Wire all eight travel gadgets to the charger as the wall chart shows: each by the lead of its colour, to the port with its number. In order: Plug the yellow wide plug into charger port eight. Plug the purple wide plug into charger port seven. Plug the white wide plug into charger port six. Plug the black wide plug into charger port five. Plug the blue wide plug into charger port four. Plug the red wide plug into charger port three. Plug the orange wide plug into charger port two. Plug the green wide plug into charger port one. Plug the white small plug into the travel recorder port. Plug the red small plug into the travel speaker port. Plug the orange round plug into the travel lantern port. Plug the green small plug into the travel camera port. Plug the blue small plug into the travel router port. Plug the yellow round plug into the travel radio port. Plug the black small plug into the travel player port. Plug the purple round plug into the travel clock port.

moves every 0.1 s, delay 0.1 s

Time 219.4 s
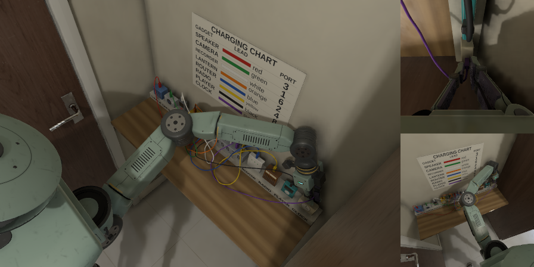C551 R592714354533592477568493573015e484666388

R499498500
R495489502
R489479503501501501500
R482470499505502503500
R476465493510504505500e498483493
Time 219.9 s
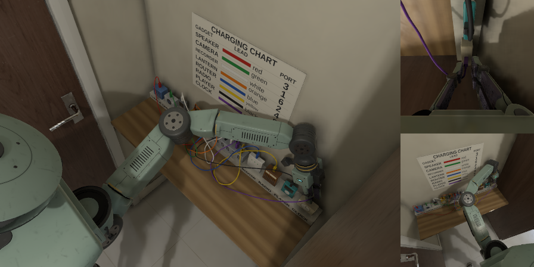C551 R590709355533592478569493572018e482664388

R469463486516507508500e504490490
R463463481521509510500e508487484
R459469477521512509500e504483484
R454475474519517509540e499486490
R452485475513522507540e494491499
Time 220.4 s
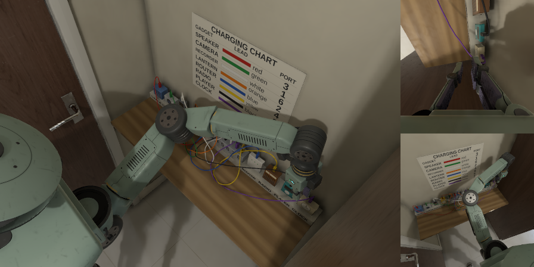C551 R572690346518598503580483558018e482655382

R451494474508525506540e489494506
R448499473506528506540e486497510
R447502472504529505540e487499511
R449503473503529505540e490502510
R449503473503529505540e494504507
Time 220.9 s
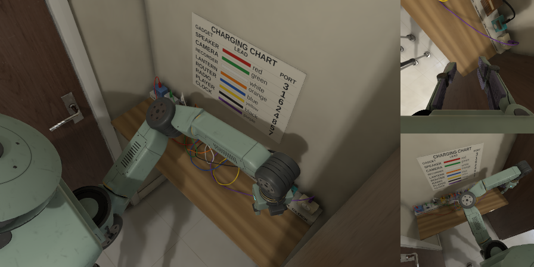C551 R545686331514598513598485511051e476652386

R450503474503528505540e497504505
R453503475503526505532e500503503
R463502480502520505500e502503501
R475502487501514504500
R487502493
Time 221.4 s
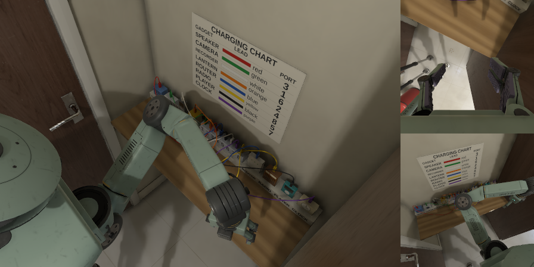C551 R520687318513598513593493464095e474653388

R496501498500502501500
R499500499
hold
hold
hold
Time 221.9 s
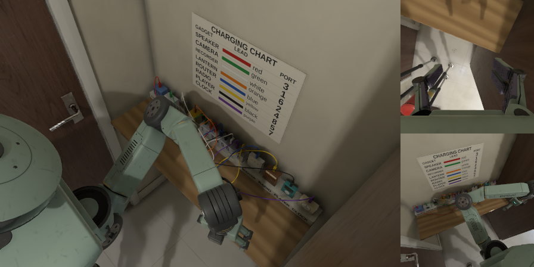C551 R516688316512599512590494457100e474653388

hold
hold
hold
hold
hold
